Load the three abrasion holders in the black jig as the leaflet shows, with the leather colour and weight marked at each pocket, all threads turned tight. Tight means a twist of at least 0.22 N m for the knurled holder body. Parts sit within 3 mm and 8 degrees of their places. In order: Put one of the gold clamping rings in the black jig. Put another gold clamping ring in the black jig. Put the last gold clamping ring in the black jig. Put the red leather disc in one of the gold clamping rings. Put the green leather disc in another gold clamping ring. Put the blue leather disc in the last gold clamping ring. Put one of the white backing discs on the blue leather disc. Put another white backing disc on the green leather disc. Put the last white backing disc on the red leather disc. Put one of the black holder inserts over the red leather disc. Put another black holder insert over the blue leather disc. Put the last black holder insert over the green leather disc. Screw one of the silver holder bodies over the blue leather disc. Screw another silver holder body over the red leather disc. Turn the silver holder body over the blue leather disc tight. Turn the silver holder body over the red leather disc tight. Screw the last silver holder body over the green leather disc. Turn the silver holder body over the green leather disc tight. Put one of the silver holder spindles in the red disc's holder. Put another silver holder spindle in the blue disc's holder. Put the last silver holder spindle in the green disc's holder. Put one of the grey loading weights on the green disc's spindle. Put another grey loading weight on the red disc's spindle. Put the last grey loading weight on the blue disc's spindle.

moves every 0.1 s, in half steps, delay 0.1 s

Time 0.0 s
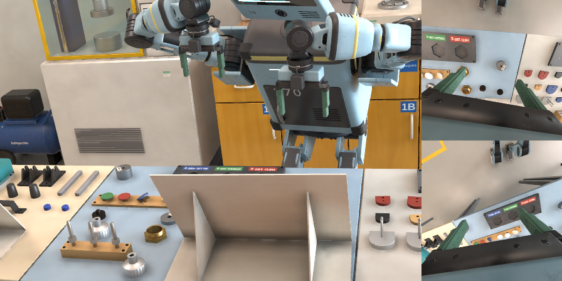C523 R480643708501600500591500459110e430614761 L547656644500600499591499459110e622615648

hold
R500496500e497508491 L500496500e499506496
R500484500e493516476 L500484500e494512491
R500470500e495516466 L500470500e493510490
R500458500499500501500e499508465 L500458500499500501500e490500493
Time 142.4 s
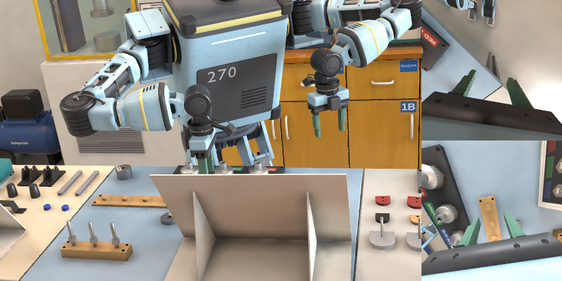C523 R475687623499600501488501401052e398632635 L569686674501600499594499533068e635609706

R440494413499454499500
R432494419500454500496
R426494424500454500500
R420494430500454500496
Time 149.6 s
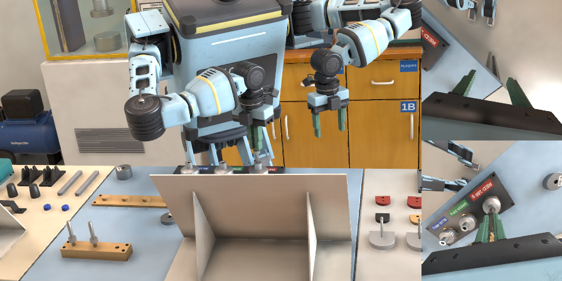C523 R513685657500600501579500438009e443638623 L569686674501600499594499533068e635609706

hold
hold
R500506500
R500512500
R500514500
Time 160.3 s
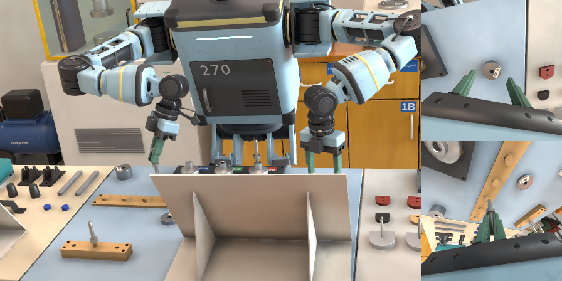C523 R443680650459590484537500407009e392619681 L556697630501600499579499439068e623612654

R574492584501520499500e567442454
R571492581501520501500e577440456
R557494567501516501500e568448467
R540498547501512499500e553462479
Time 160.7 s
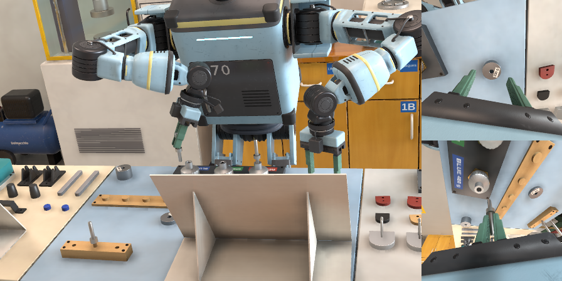C523 R458678667457590490524500403009e407607672 L557697630501600499579499439068e623613654

R521498524501508499500e527480490
R507500510e510494496
hold
hold
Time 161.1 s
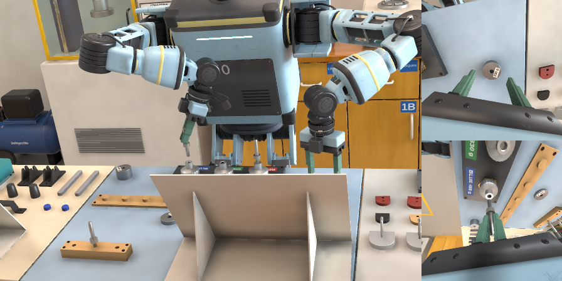C523 R461679670457590492520501402009e411604671 L556697630501600499579499439068e623613654

hold
hold
hold
R500510497
R499520496
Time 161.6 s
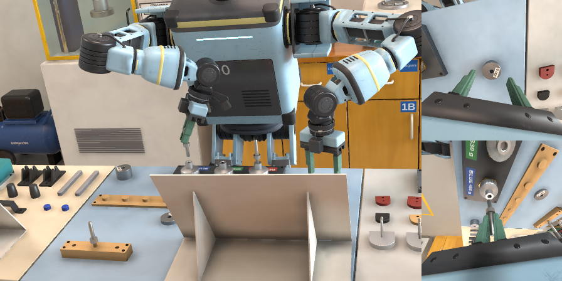C523 R461679670457590492520501402009e411605671 L556697630501600499579499439068e623613654

R500522497
R501518499
R500516500
R500514500
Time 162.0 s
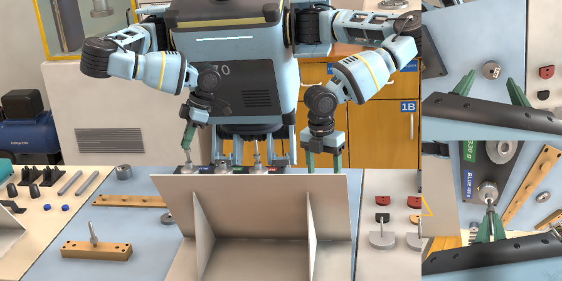C523 R460683670457590492520501402009e411608670 L556697630501600499579499439068e623613654

hold
R500502500
hold
hold
R500506500
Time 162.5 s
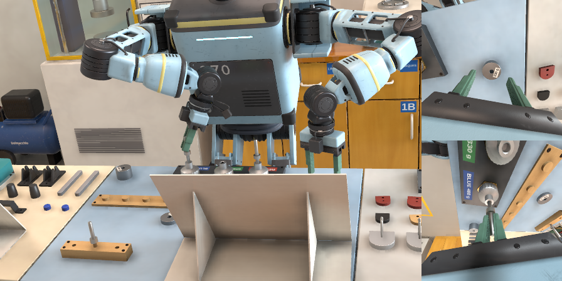C523 R460685670457590492520501402009e411608670 L556697630501600499579499439068e623613654

R500512500
R501514499
R503510500
R501506501
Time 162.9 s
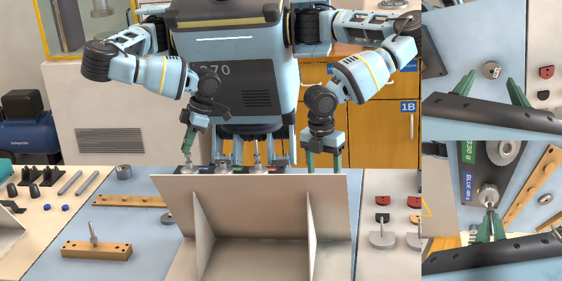C523 R460687670457590492520501402009e412610670 L556697630501600499579499439068e623613654

R500502500500500500521
hold
hold
hold
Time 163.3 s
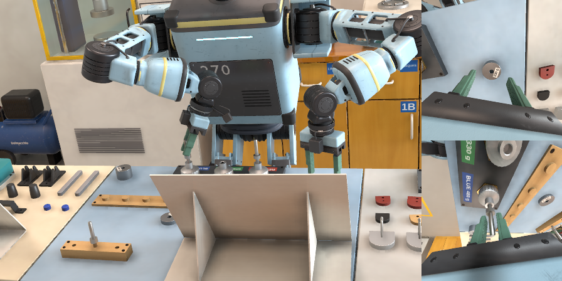C523 R461687670457590492520501402030e412610670 L556697630501600499579499439068e623613654

R500496500
R500478500
R500456500
R497436497
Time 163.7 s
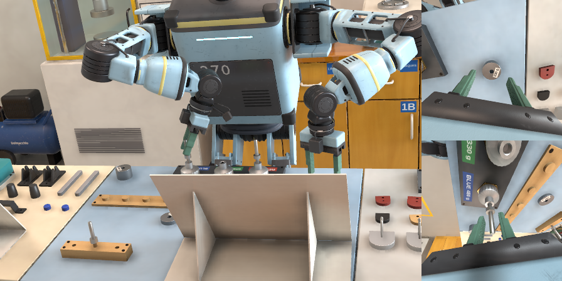C523 R461684670457590492520501402030e411607670 L556697630501600499579499439068e623613654

R492426489500498500500
R475438463500490500500
R458460437500484500500
R449486422500480500500e453484529
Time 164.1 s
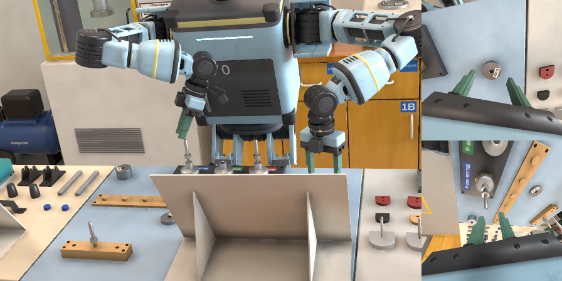C523 R457670664458590490525501403030e404599675 L557697630501600499579499439068e623613654

R444504414500480500500e456496526
R442516412500478500500e462504524
R442520412500478500500
R442520412499478499500
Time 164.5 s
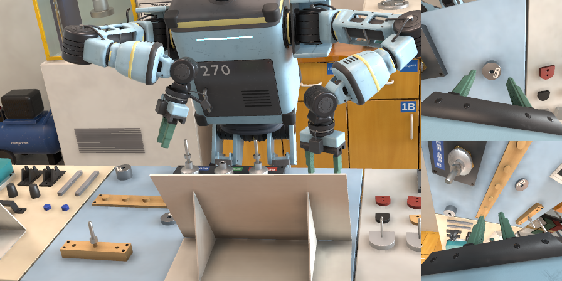C523 R444672645460590484540501408030e396599680 L556697630501600499579499439068e623613654

R443524413499478499500
R443522410499478501500
R443522410499478501500
R444522412499478499500
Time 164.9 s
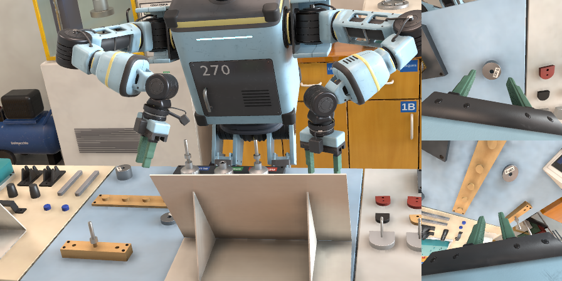C523 R431676626463590477555501416030e392604683 L556697630501600499579499439068e623613654

R444522412499478499500
R443522410499478499500
R443524410499476499500
R444522412497476500500e516520485
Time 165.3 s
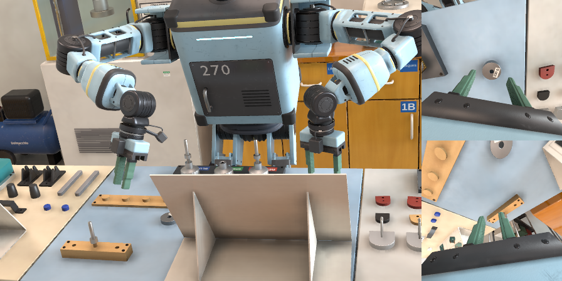C523 R418681607468591472568501426030e392609682 L556697630501600499579499439068e623613654

R449520416497478500500
R460516433500484500500
R472514452500488500500
R488508473
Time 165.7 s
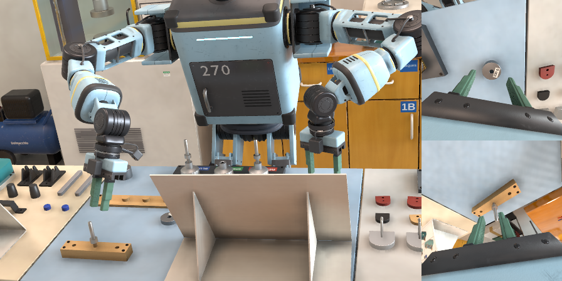C523 R407685591473591467577501437030e396613678 L556697630501600499579499439068e623613654

hold
hold
R500500500
hold
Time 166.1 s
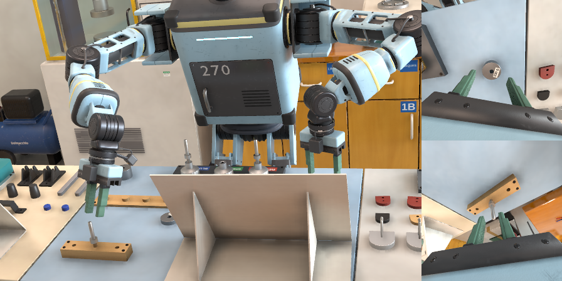C523 R406685589473590466579500438030e397614678 L556697630501600499579499439068e623613654

hold
hold
R496514493
R490532484
R488546479
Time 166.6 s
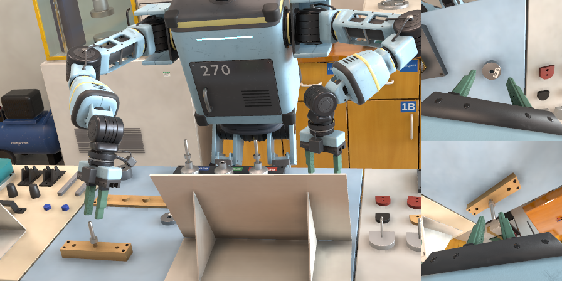C523 R405689587473590466579500438030e399616676 L556697630501600499579499439068e623613654

R486548477
R487542481
R490530487
R494516494
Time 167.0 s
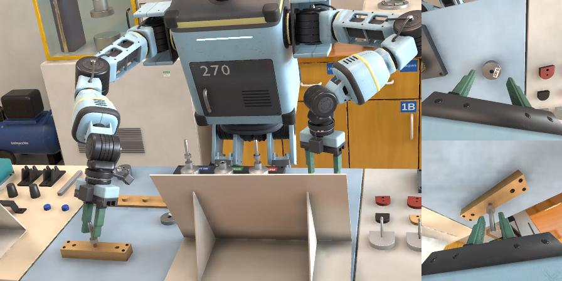C523 R403697583473590467579500438030e404623674 L556697630501600499579499439068e623613654

hold
hold
hold
R500498500500500500470
hold
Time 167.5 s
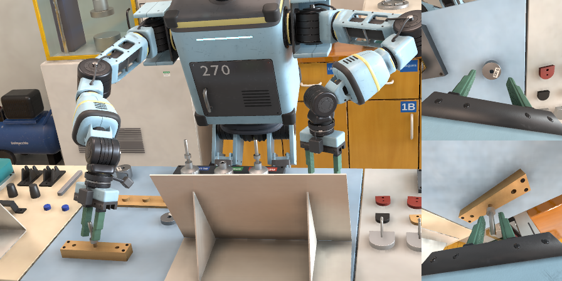C523 R402698583473590466579500438030e404624674 L556697630501600499579499439068e623613654

R500500500
hold
hold
hold
R500480500
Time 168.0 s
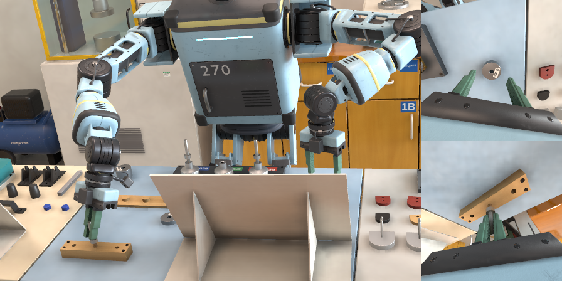C523 R402698583473590466579500438009e404624674 L556697630501600499579499439068e623613654

R503458503
R521444519
R542448540
R557460556500500500500
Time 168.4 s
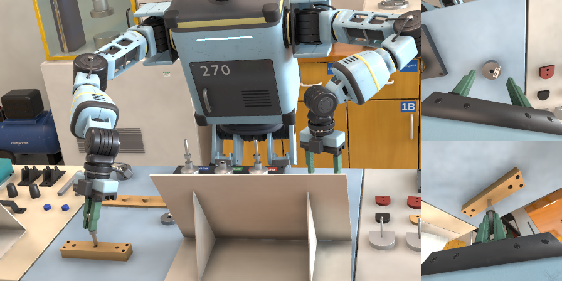C523 R406689586473590466579500438009e399616676 L556697630501600499579499439068e623613654

R567478566
R573488572
R574490573
R574492573e494478506
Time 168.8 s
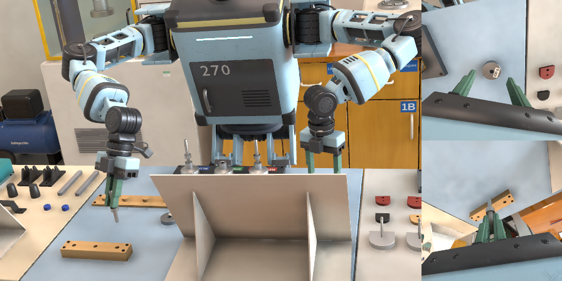C523 R420684600473590466579500438009e393610680 L556697630501600499579499439068e623613654

R577494573e503480500
R577494573e507486496
R578494574e514488492
R577494573
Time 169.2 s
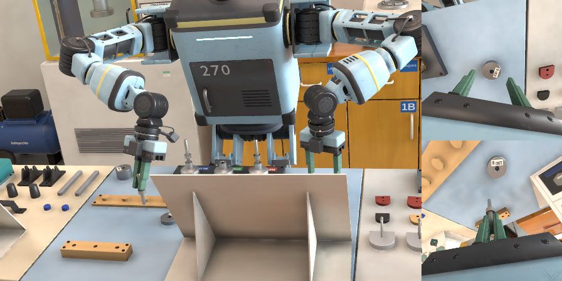C523 R437683616474590466579500438009e395606680 L556697630501600499579499439068e623613654

R577492573
R575496574
R577494573
R577492573
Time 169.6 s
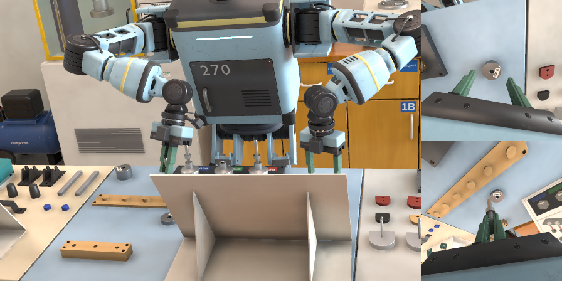C523 R454681632474590466579500438009e401605676 L556697630501600499579499439068e623613654

R577494573
R576494572e561496471
R574492573
R573492572
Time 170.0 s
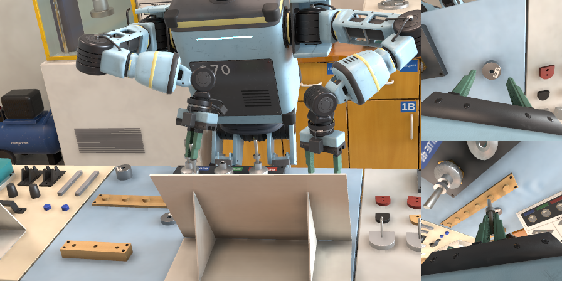C523 R471680648474590466579500438009e414605669 L556697630501600499579499439068e623613654

R571494567
R556496554
R541496539
R521498521
